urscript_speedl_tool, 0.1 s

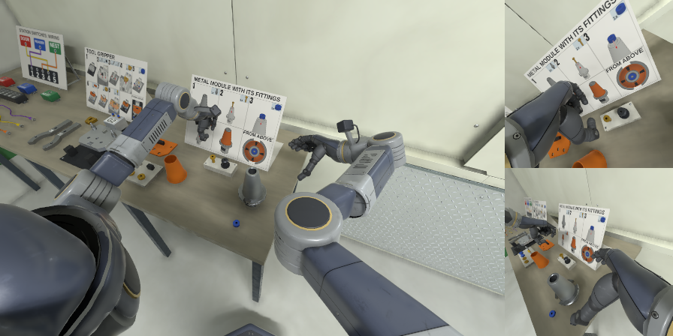R 127 471 452, -73 68 -7, -4 5 100, 96, tips 15 -21 118, 21 115 119, 4 116 120, -13 116 116, -28 113 96. L -152 513 619, 0 100 0, -32 0 -95, 17, tips 17 -24 106, 17 -70 108, 6 -43 74, -10 -40 66, -21 -39 59. Base. Head 23 48. Camera 698, 0 75 67, 100 0 0

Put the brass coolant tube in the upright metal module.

speedl(in_tool([-0.152, 0.044, 0.175, 0.14, 0.52, -0.24]), a=5) # right
rq_move(0) # right
set_thumb([0.000, 0.000, 0.000]) # right
set_index([0.000, 0.000, 0.000]) # right
set_middle([0.000, 0.000, 0.000]) # right
set_ring([0.000, 0.000, 0.000]) # right
set_little([0.000, 0.000, 0.000]) # right
speedl(in_tool([-0.046, -0.037, 0.223, 0.08, -0.01, -0.11]), a=5) # left
rq_move(207) # left
set_thumb([0.000, 0.000, 0.000]) # left
set_index([0.000, 0.000, 0.000]) # left
set_middle([0.000, 0.000, 0.000]) # left
set_ring([0.000, 0.000, 0.000]) # left
set_little([0.000, 0.000, 0.000]) # left
set_base([0.000, 0.000, 0.00])
set_head([0.00, 0.00])
